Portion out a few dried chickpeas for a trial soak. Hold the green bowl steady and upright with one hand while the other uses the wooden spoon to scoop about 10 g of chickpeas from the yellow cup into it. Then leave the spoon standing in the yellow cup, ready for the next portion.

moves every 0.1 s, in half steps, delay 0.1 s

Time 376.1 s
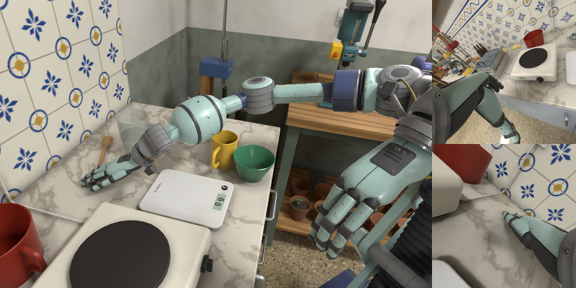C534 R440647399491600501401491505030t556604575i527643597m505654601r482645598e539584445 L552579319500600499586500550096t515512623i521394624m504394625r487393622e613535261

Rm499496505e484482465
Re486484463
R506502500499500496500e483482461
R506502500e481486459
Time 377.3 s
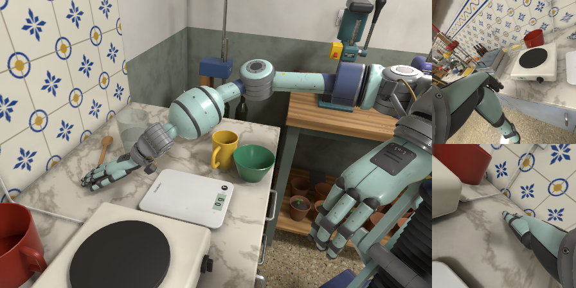C534 R440647399492600500400492505029t556604575i527643597m504654602r482645598e536574443 L552579319500600499586500550096t515512623i521394624m504394625r487393622e613535261

R530502515500492497500
R534502517500490497500
R536502518500490497500
R536500518500490497500
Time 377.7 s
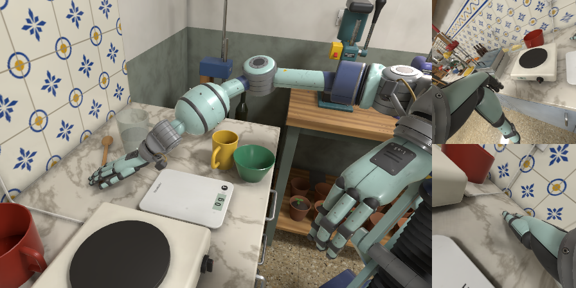C534 R445647402492600500400492499029t556604575i527643597m504653602r482645598e539573450 L552579319500600499586500550096t515512623i521394624m504394625r487393622e613535261

R534500519500490497500
R534502522499490499500
R534502522499488499500m500496504
R531502522500488497500
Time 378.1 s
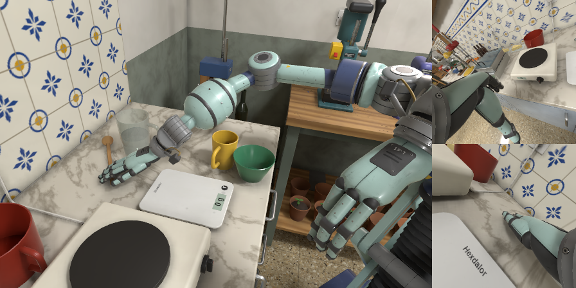C534 R451647406491600499401491491029t556604575i527643597m504653602r482645598e544572458 L552579319500600499586500550096t515512623i521394624m504394625r487393622e613535261

R527502518500492497500
R521500515501494499500
R511484508m500497504
R503470500500498497500
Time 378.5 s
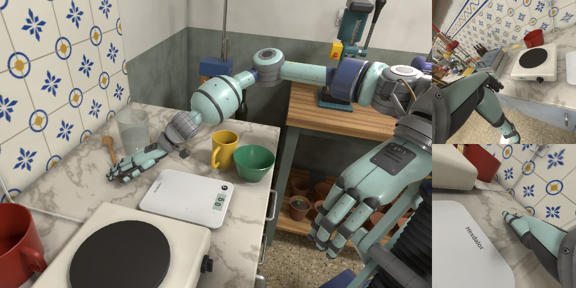C534 R456646410492600499401492485028t556604575i527643597m504652603r482645598e548572465 L552579319500600499586500550096t515512623i521394624m504394625r487393622e613535261

R500476497m501500500
Rm500503497
Rm500503496
hold
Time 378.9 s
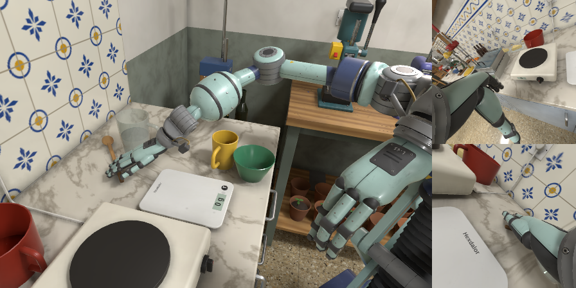C534 R455643409493600499401493485029t556604575i527643597m504652604r482645598e548570465 L552579319500600499586500550096t515512623i521394624m504394625r487393622e613535261

R504496501e480498475
R504488501m500501499e483488475 L503488503e497502497
R503470500e484478476 L504472501e497482497
R504454501e484464476 L503454503e497466497
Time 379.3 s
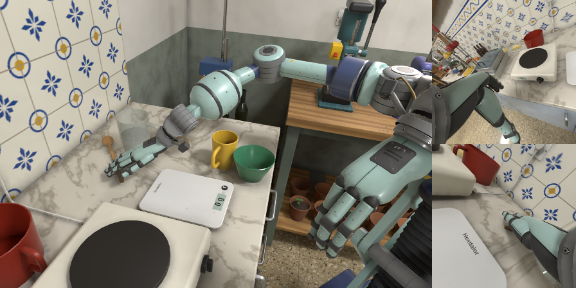C534 R455641409493600499401493485029t556604575i527643597m504653602r482645598e548569465 L552577319500600499586500550096t515512623i521394624m504394625r487393622e613535261

R506450503e484460479 L504450501e497466497
R504448501e483460478 L503448503e497466497
R504454501e483462475 L503454503e497468497
R504460501e483464475 L503460503e497470497
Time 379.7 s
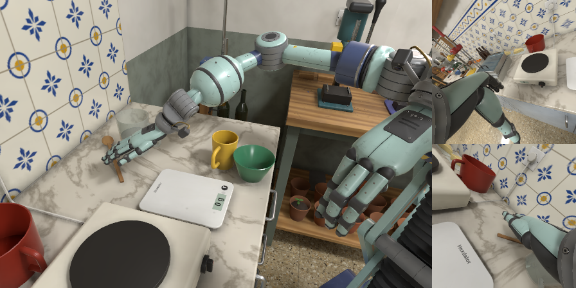C534 R455630409493600499401493485029t556604575i527643597m504654602r482645598e548560465 L552566319500600499586500550096t515512623i521394624m504394625r487393622e614525261

R501470501e481468473 L504470501e496476496
Re480482472 L504486501e496490496
R504496501
hold
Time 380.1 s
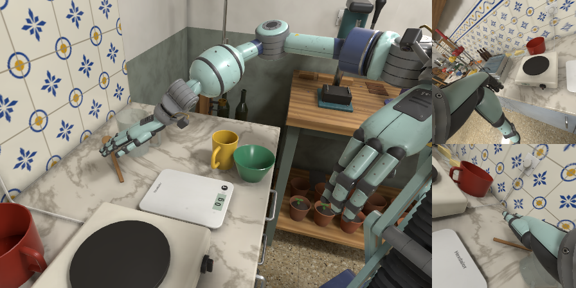C534 R455625410493600499401493485029t556604575i527643597m504654602r482645598e548552465 L552561319500600499586500550096t515512623i521394624m504394625r487393622e614517261

hold
hold
L503496503
Rt508494503i498497504m500494506r500499501
Rt522470518i494486514m499461523r500484513
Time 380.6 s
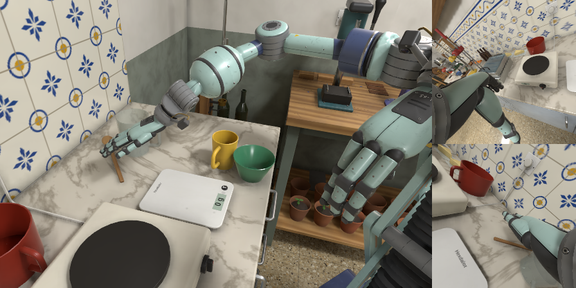C534 R455625410493600499401493485029t556604575i527643597m504654602r482645598e548552465 L552561319500600499586500550096t515512623i521394624m504394625r487393622e614518261

Rt516441536i491473521m500413512r503433521
Rt483418544i491474518m502406473r507403489
Rt445415531i495477512m502438454r507422454
Rt449444513i498487506m502479466
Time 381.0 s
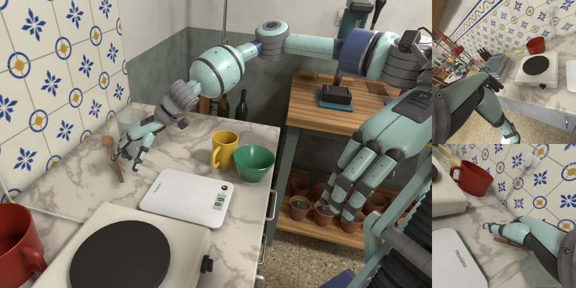C534 R455625410493600499401493485029t572547611i517619618m504564613r486573616e548552465 L552561319500600499586500550096t515512623i521394624m504394625r487393622e613518261

Rt470470499
Rt490488497m500499493r500499493
Rt492495498r500501495
hold
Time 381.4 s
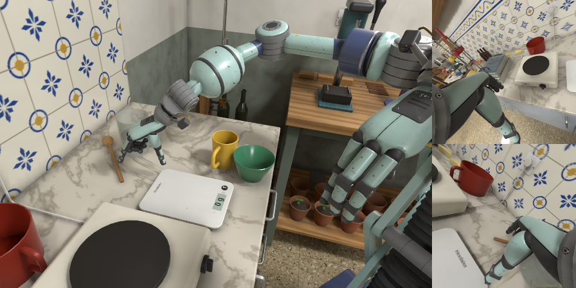C534 R455625410493600499401493485070t521489624i515606623m506543578r490539569e548552465 L552561319500600499586500550096t515512623i521394624m504394625r487393622e613518261

hold
hold
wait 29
Rt500503501i500498501
R500500500503498500500t500510502i500490502
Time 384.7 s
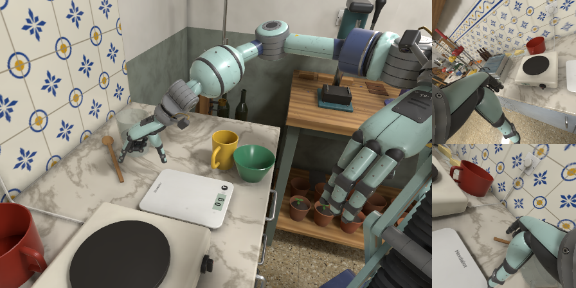C534 R455625410493600499401493485072t515488623i515606624m506543575r490541566e548552465 L552561319500600499586500550096t515512623i521394624m504394625r487393622e613518261

R494502500504496501500t500512502i500487502
R490504502507494501500t500512500i500487498
R487506502508492500500t500510496i500489492
R486506500508490500500t500510490i500490488
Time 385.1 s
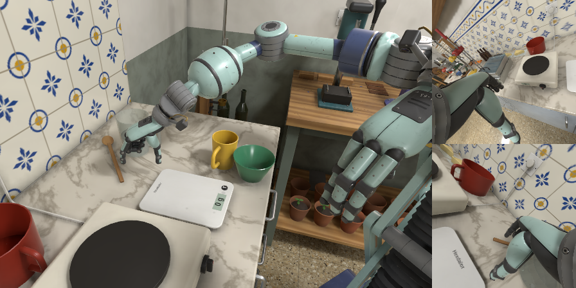C534 R453626410492600502402493482052t516500625i516591625m506543575r490541566e547552463 L552561319500600499586500550096t515512623i521394624m504394625r487393622e613518261

R486506500510490501500t499510485i500491485
R486506500510492501500t500509486i500492490
R487504502510492501500t501509491i501492495
R489504500509492503500t501504497i501497499
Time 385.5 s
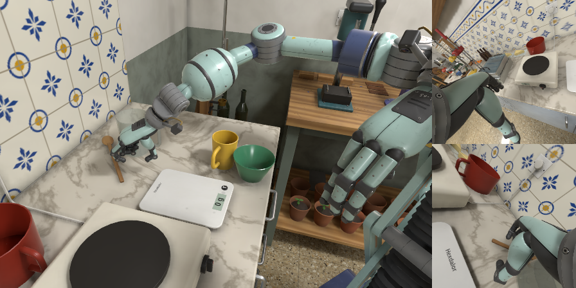C534 R449627410492599508404494474031t515514610i516577609m506543575r490541566e544553459 L552561319500600499586500550096t515512623i521394624m504394625r487393622e613518261

R487504502507492501500t500503499i500496500
R487506502508490500500t500502500i500499500
R487506502510490501500t500503499i500496499m500500499
R489506500510492501500t501500500i500499500
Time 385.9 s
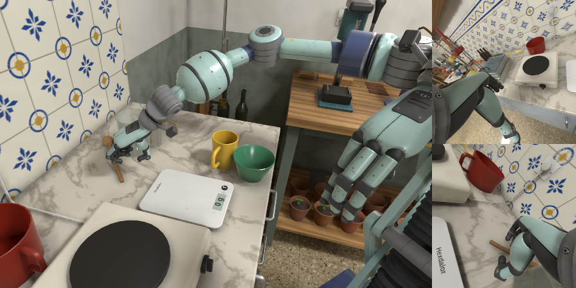C534 R445629410490599514406495467023t516519607i517572608m506543575r490541566e542553455 L552561319500600499586500550096t515512623i521394624m504394625r487393622e614518261

R489504500510492501500t500501500
R490504502510492501500t500503499i500496499m500500499r500500499
R490506502510492501500t500499500i500501500m500500501r500499500
R490506502510492501500t500501500i500501500m500500501
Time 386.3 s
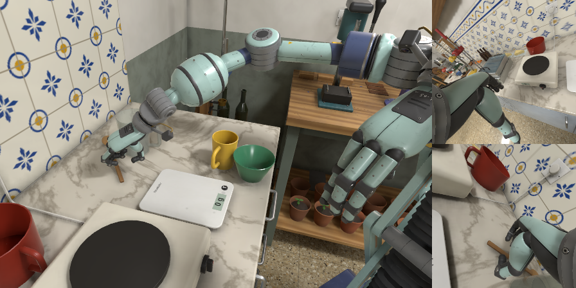C534 R441630410488597521408497461020t516522606i517570607m506544574r490541566e539554451 L552561319500600499586500550096t515512623i521394624m504394625r487393622e614518261

R489504500508492500500r500500501
R493502501507492501500i500501500
R496502501506494503500
hold
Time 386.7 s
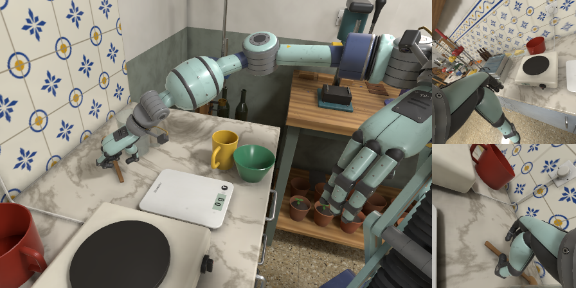C534 R438632410487596526411500455019t516523606i517571607m506543574r490540566e537556446 L552561319500600499586500550096t515512623i521394624m504394625r487393622e614518261

R506496500
hold
hold
R506510503501500499500
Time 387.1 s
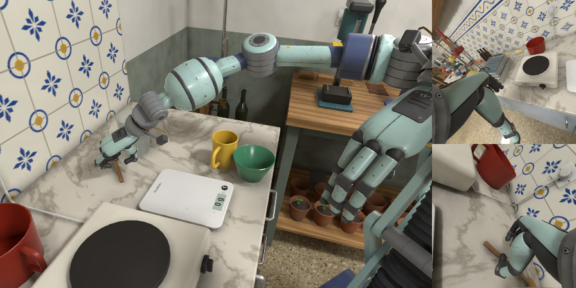C534 R437632411486595527411500454020t516523606i517572607m506544574r490540566e537556445 L552561319500600499586500550096t515512623i521394624m504394625r487393622e614518261

R504522504
R506528506
R506526506
R507526504
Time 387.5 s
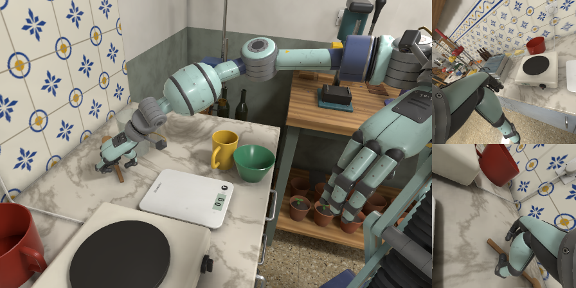C534 R436638411487595528411501454020t516523606i517572607m506544574r490540566e537559443 L552561319500600499586500550096t515512623i521394624m504394625r487393622e613518261

R507522504
R509512503
hold
hold
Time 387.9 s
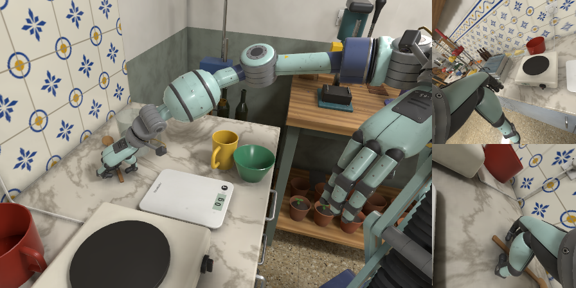C534 R436642412486595527411501454020t516523606i517572607m506544574r490540566e536562440 L552561319500600499586500550096t515512623i521394624m504394625r487393622e614518261

Rt501501500i500499500
Rt501504500i500495500
hold
Rt500504500i500495500
Ri501495500
Ri501495500
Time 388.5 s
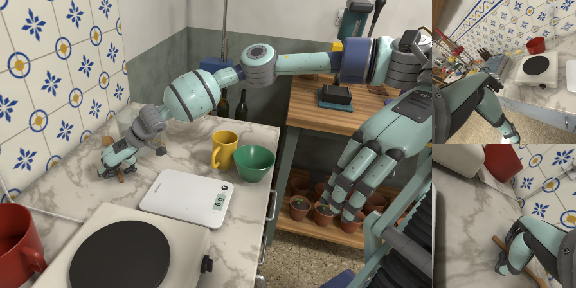C534 R436642412486595527411501454013t517527606i517567608m506543574r490540566e536562440 L552561319500600499586500550096t515512623i521394624m504394625r487393622e613518261

Rt500502500i500495500
Rt500503500i500495500
Rt500503500i500495500
Rt501503500i501495500
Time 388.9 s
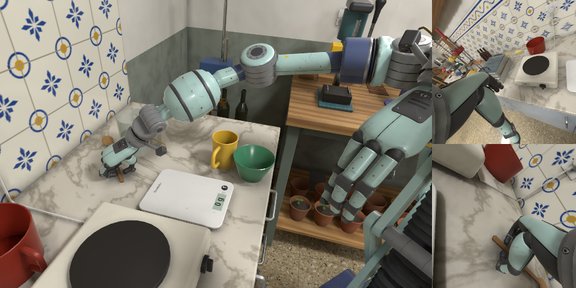C534 R436642412486595527411501454007t517530606i518561608m506543574r490540566e536562440 L552561319500600499586500550096t515512623i521394624m504394625r487393622e613518261

Rt501504500i501495500
Ri500495500
Rt500500499i500499499
Rt500502498i500497498m500500499r500500498
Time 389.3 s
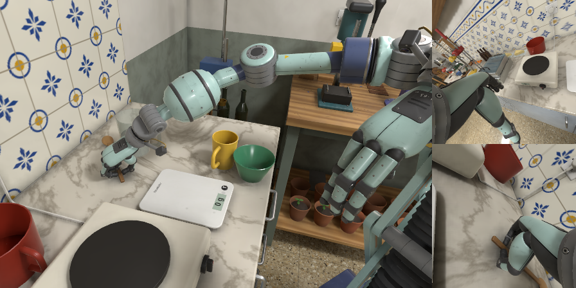C534 R436642412486595527411500454002t518533607i519556608m506543574r490540566e536562440 L552561319500600499586500550096t515512623i521394624m504394625r487393622e613518261

Rt500505497i501495496m500500497r500500497
Rr500500497
Rm500500497r500500497
Rt500503498i501495497m500500497r500500497
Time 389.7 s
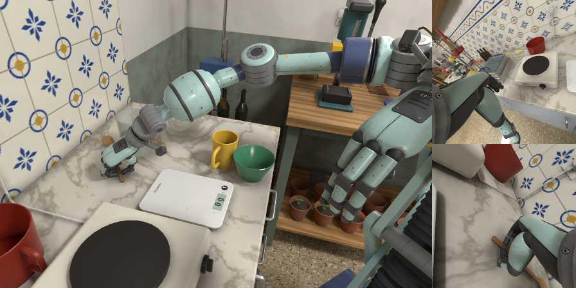C534 R436642412486595527411501454001t518534606i518557608m506543572r490540564e536562440 L552561319500600499586500550096t515512623i521394624m504394625r487393622e613518261

Rt500500499i501497498m500500497r500500497
Rm500500497r500500497
Rm500500497r500501498
R510496498i500498499m500501498
